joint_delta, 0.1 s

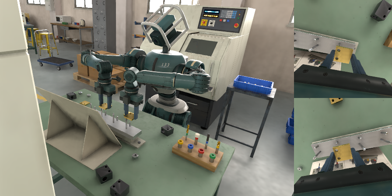R joints 98 33 -89 102 -83 94 -111, 445 -108 143, 0 -1 -100, -1 100 -1, 49. L joints 103 26 -96 99 -78 89 -109, 440 69 143, -1 1 -100, 1 100 1, 49. Torso joints 366. Base. Camera 1121 612 631, -76 -51 -41, -57 82 6

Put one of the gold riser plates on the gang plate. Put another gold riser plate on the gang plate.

R500506500507500500501488 L499484496478509515493487
